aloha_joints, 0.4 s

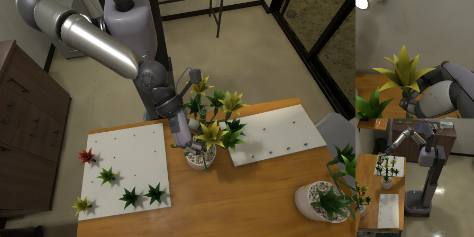R joints 140 1 50 86 103 28 -58, 561 181 386, 14 70 -70, 95 -30 -12, 7, tips 13 28 104, 21 48 105, 5 48 105, -9 36 47. Torso joints 838. Base. Camera 712 122 807, -48 -1 -88, 14 99 -9
[2.440, 0.020, 0.873, 1.505, 1.802, 0.497, -1.005, 0.09, 0.013, 0.028, 0.104, 0.021, 0.048, 0.105, 0.005, 0.048, 0.105, -0.009, 0.036, 0.047, 0.838, 0.000, 0.000, 0.000]

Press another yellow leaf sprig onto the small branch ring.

[2.438, 0.016, 0.864, 1.510, 1.790, 0.487, -0.990, 0.00, 0.014, 0.036, 0.101, 0.019, 0.042, 0.103, 0.006, 0.046, 0.105, -0.009, 0.036, 0.047, 0.838, 0.000, 0.000, 0.000]
